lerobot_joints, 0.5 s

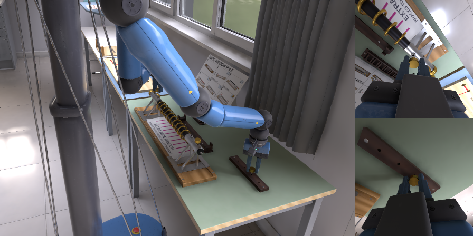R joints -20 30 44 0 -74 -46, 558 -37 45, 0 0 -100, 92 -40 0, 24. L joints 65 -8 119 0 -111 168, 208 482 178, 0 0 -100, -79 61 0, 24. Torso joints 763. Base. Camera 112 -982 781, 12 88 -46, 99 -12 4
{"right_j1.pos": -20.5, "right_j2.pos": 30.0, "right_j3.pos": 44.0, "right_j4.pos": -0.1, "right_j5.pos": -73.9, "right_j6.pos": -45.9, "right_grip.pos": 25, "left_j1.pos": 64.6, "left_j2.pos": -8.1, "left_j3.pos": 119.0, "left_j4.pos": 0.2, "left_j5.pos": -110.9, "left_j6.pos": 167.9, "left_grip.pos": 25, "t1.pos": 763.4, "forward.pos": 0.0, "left.pos": 0.0, "turn_left.pos": 0.0}

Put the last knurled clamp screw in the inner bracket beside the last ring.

{"right_j1.pos": -25.0, "right_j2.pos": 22.8, "right_j3.pos": 68.1, "right_j4.pos": -0.5, "right_j5.pos": -91.0, "right_j6.pos": -68.6, "right_grip.pos": 19, "left_j1.pos": 64.7, "left_j2.pos": -8.1, "left_j3.pos": 119.0, "left_j4.pos": 0.2, "left_j5.pos": -110.9, "left_j6.pos": 167.8, "left_grip.pos": 17, "t1.pos": 763.4, "forward.pos": 0.0, "left.pos": 0.1, "turn_left.pos": 0.0}
